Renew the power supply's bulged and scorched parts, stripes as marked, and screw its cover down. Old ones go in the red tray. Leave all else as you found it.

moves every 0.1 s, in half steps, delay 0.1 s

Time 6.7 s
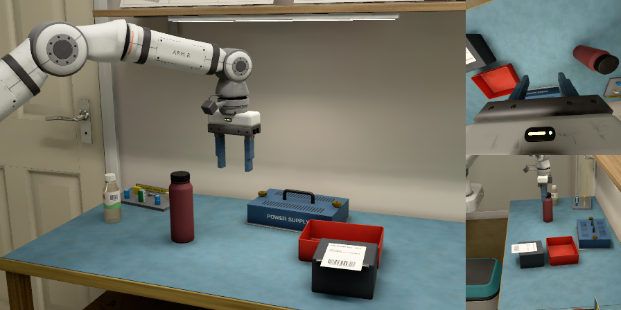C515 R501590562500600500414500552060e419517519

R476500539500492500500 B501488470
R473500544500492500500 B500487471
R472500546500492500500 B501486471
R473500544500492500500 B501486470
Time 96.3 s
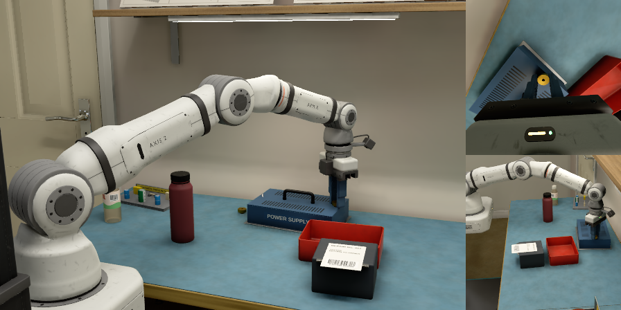C515 R566625599500600500541500409027e496546541

R500500500500508500500
R500500500500546500500
R499500498500586500500
R499500498502606499500
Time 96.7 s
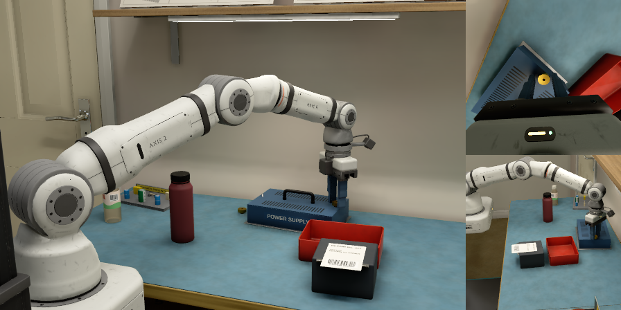C515 R566625599500600500528500404034e496546541

R500498500502608499500
R500498500501608502500
R500500500501610502500
R500500500500610500500
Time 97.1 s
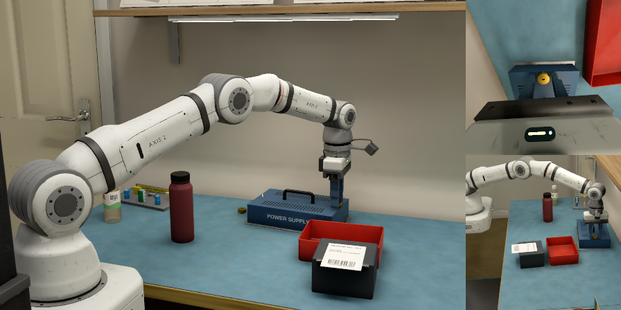C515 R566625599500600500451500413034e496546541

R500498500500608500500
R500500500502608499500
R499500498502608501500
R499498498501608502500
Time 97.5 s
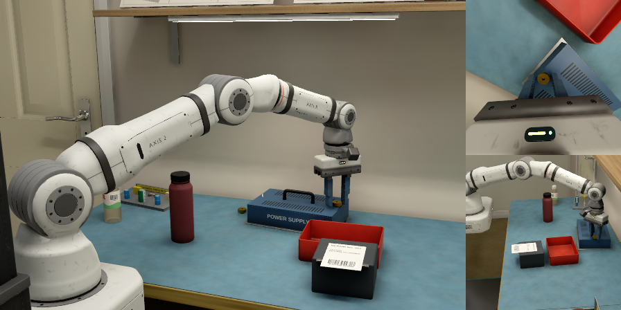C515 R566625599500600500403500477034e496546541

R500500500501610502500
R500502500500610500500
R500498500500608500500
R500498500502608499500
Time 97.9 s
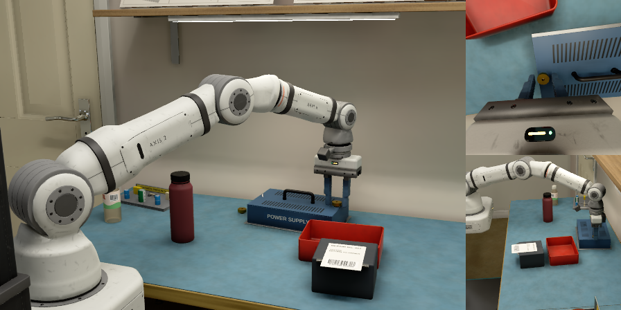C515 R566626599500600500417500556034e496546541

R500500500502610501500
R499498498501610502500
R500500500501608502500
R500500500500608500500
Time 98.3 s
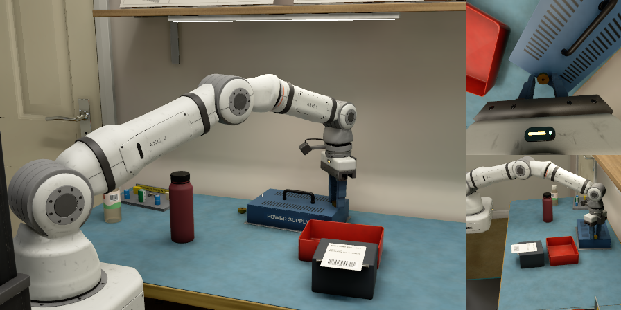C515 R566625599500600500485500599034e496546541

R500500500502608499500
R500498500502608499500
R499498498501610502500
R500500500501610502500
